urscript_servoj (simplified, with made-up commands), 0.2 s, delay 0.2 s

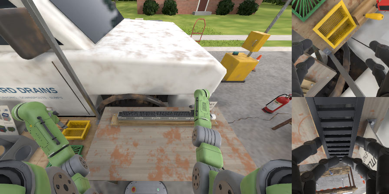R joints 19 20 49 28 9 -98 12, 612 -480 970, 11 -42 -90, 99 1 11, 50, tips 18 -36 147, 18 30 147, -18 10 142, -18 -10 142. L joints 46 -11 71 66 42 -122 -134, 440 568 1093, 31 33 -89, 57 68 45, 96, tips 18 57 147, 18 -55 147, -18 -56 147, -18 57 147. Torso joints 802. Base. Head 0 45. Camera 115 0 1651, 71 0 -71, 0 -100 0
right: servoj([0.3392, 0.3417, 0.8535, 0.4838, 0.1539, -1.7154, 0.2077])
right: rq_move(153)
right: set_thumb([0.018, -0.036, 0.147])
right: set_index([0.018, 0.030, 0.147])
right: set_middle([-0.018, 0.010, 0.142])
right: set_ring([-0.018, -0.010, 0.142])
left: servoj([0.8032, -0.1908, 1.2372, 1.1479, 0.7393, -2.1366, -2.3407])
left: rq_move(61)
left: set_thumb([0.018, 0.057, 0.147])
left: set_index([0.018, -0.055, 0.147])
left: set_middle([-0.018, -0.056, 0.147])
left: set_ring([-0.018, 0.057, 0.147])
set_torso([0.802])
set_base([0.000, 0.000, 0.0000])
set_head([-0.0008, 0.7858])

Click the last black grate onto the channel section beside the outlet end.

right: servoj([0.3207, 0.3305, 0.8284, 0.4924, 0.0925, -1.6775, 0.2366])
right: rq_move(184)
right: set_thumb([0.018, -0.027, 0.145])
right: set_index([0.018, 0.015, 0.143])
right: set_middle([-0.018, 0.016, 0.144])
right: set_ring([-0.018, -0.016, 0.144])
left: rq_move(60)
left: set_index([0.018, -0.056, 0.147])
left: set_middle([-0.018, -0.057, 0.147])
left: set_ring([-0.018, 0.056, 0.147])
set_base([0.000, 0.000, 0.0001])
set_head([0.0012, 0.7851])
